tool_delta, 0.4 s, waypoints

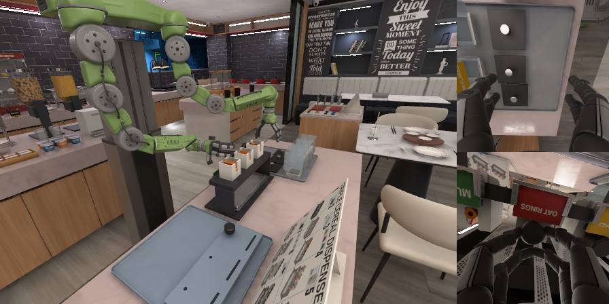R 7 361 858, 85 -1 -53, 52 25 82, 30, tips 19 -23 146, 18 24 146, -18 5 140, -18 -5 140. L 224 409 1170, 0 100 0, -85 0 53, 118, tips 18 66 147, 18 -67 147, -18 -67 147, -18 67 147. Base. Camera 559, -1 39 92, 100 3 0

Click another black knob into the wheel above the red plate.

R500500501500500500497t500499500i500501501m500500500r500500500 L500499501500500500500t500501500i500500500r500500500
